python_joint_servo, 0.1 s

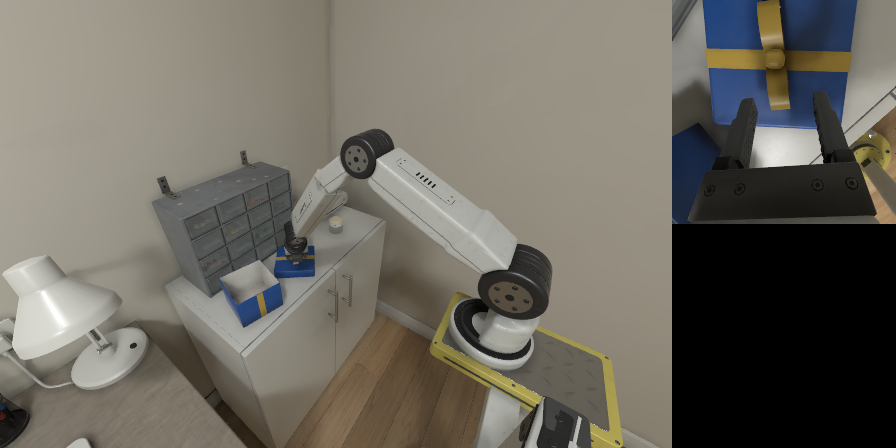R joints 2 58 88 -61 21 96, 679 -75 72, 37 -33 -87, -66 -75 0, 46. Camera 162 408 666, 49 -67 -55, -81 -59 0
arm.servo_j([0.027, 1.008, 1.539, -1.065, 0.371, 1.667])
arm.gripper.move(0.046)

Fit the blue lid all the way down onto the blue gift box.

arm.servo_j([0.047, 1.077, 1.448, -1.019, 0.359, 1.576])
arm.gripper.move(0.040)
